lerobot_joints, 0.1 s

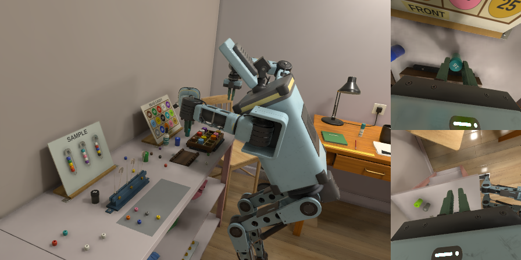R joints 38 113 7 121 115 -88 122, 380 -424 182, 1 -1 -100, -100 2 -1, 13. L joints 127 -5 -96 68 -84 85 70, 530 -92 42, 0 0 -100, -5 -100 0, 29. Torso joints 301. Base. Camera -43 1348 677, 32 -87 -38, -92 -37 8
{"right_j1.pos": 38.1, "right_j2.pos": 112.6, "right_j3.pos": 7.2, "right_j4.pos": 120.9, "right_j5.pos": 114.8, "right_j6.pos": -88.0, "right_j7.pos": 122.1, "right_grip.pos": 12, "left_j1.pos": 127.5, "left_j2.pos": -5.3, "left_j3.pos": -96.3, "left_j4.pos": 67.7, "left_j5.pos": -84.2, "left_j6.pos": 85.2, "left_j7.pos": 69.6, "left_grip.pos": 26, "t1.pos": 300.9, "forward.pos": 0.0, "left.pos": 0.0, "turn_left.pos": 0.0}

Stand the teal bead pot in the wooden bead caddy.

{"right_j1.pos": 38.2, "right_j2.pos": 112.6, "right_j3.pos": 7.2, "right_j4.pos": 120.9, "right_j5.pos": 114.8, "right_j6.pos": -88.0, "right_j7.pos": 122.1, "right_grip.pos": 12, "left_j1.pos": 128.2, "left_j2.pos": -5.3, "left_j3.pos": -95.7, "left_j4.pos": 67.7, "left_j5.pos": -83.7, "left_j6.pos": 85.9, "left_j7.pos": 69.1, "left_grip.pos": 20, "t1.pos": 300.9, "forward.pos": 0.0, "left.pos": 0.0, "turn_left.pos": 0.0}
